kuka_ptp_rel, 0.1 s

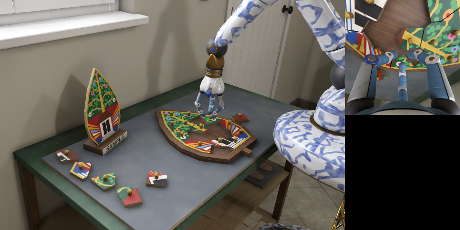R joints -22 33 -7 113 7 34 15, 467 120 91, -1 0 -100, 100 -8 -1, 25, tips 0 -21 147, 18 11 147, -18 11 146. Torso joints 508. Base. Camera -149 1094 653, 56 -69 -45, -75 -65 6

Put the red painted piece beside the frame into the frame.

PTP_REL {A1 3.48, A2 -1.20, A3 -0.02, A4 2.39, A5 -0.08, A6 -1.20, A7 -3.60}
GRIP(21.8)
